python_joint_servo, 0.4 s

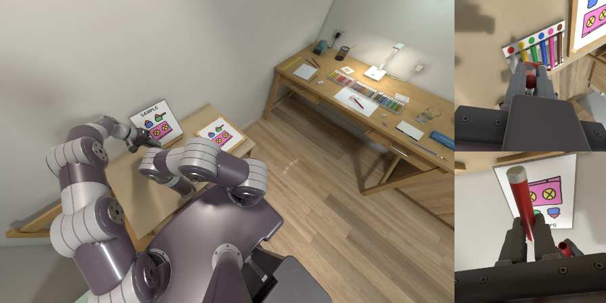R joints -40 56 49 87 53 -87 7, 462 -80 121, 95 -23 -19, 22 97 -7, 16. L joints -14 59 12 57 -147 -63 152, 533 -36 196, -21 -45 -87, -35 -79 49, 16. Torso joints 782. Base. Camera -7 -43 860, 36 -32 -88, -66 -75 0
right.servo_j([-0.706, 0.984, 0.863, 1.527, 0.921, -1.516, 0.121])
right.gripper.move(0.016)
left.servo_j([-0.239, 1.028, 0.206, 0.987, -2.572, -1.108, 2.650])
left.gripper.move(0.016)
torso.move(0.782)
base.move(0.000, 0.000, 0.000)

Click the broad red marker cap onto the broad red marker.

right.servo_j([-0.703, 0.924, 0.835, 1.635, 0.800, -1.433, -0.157])
right.gripper.move(0.000)
left.gripper.move(0.000)
